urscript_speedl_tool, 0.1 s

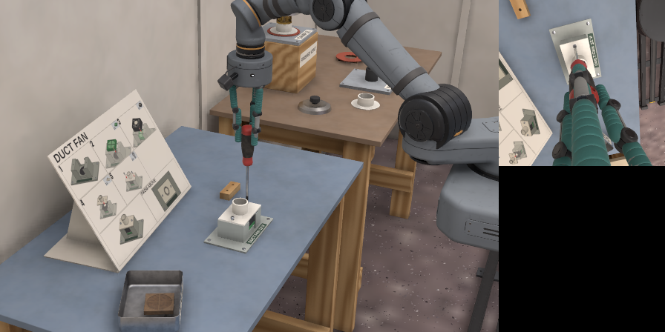R 10 730 1594, 0 100 1, 100 0 10, 31. Base. Camera 1792, 1 45 89, 100 -2 0

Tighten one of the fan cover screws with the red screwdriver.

speedl(in_tool([-0.002, 0.017, 0.003, 0.00, 0.01, -2.14]), a=5)
rq_move(255)
set_base([0.000, 0.000, 0.00])
